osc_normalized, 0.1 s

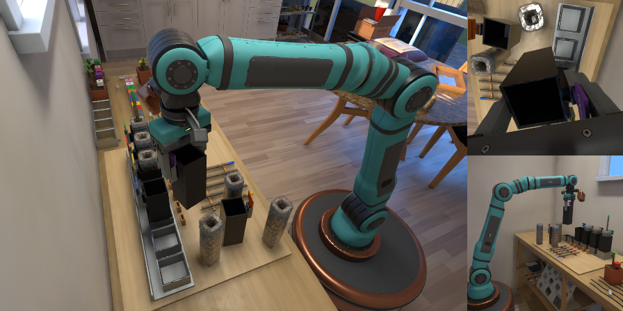R 749 209 1085, -1 0 -100, 77 64 -1, 78. Camera 696 626 1490, -9 -74 -67, -100 5 8

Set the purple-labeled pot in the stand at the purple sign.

[0.093, 0.040, -0.104, -0.001, 0.003, -0.128, -0.36]
